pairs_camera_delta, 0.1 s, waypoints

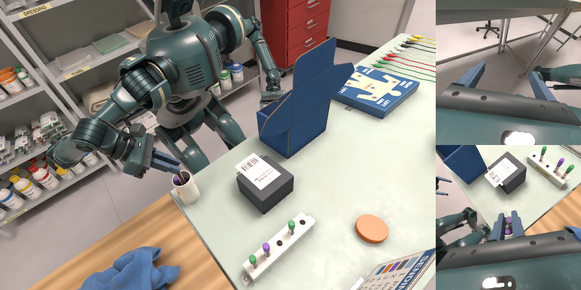R -112 55 604, 80 37 47, 10 69 -72, 15. L 258 -136 1074, -7 95 -32, -97 2 26, 94. Base. Camera 1414, -20 -69 -70

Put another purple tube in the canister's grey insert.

R: position x=+2 y=+7 z=+7 rotation rx=+0.1 ry=+0.2 rz=+0.2 grip=-3 | L: position x=-1 y=+1 z=+0 | base forward=+0 left=+0 turn_left=+0.0
